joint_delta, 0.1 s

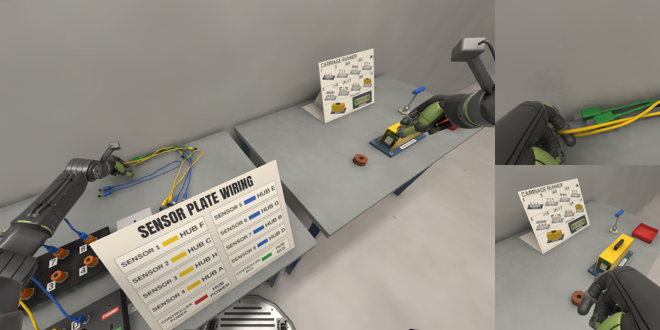R joints 54 81 -30 121 67 -80 84, 468 -361 340, 29 37 -88, 77 -63 -1, 11, tips 17 29 106, 17 65 108, 6 44 74, -10 40 66, -22 39 60. L joints 33 49 -30 64 44 -41 55, 604 480 25, 29 -32 -90, -73 -68 1, 16, tips 17 -26 107, 17 -71 108, 7 -43 74, -10 -41 66, -21 -39 60. Torso joints 453. Base. Head 0 48. Camera 101 0 620, 67 0 -74, 0 -100 0

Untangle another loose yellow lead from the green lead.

Rt500500500i500500500m500500500r500500500l500500500 L500500500500500500500497t500498500i500501499m500500500r500500500l500500500 B500500500 E500500
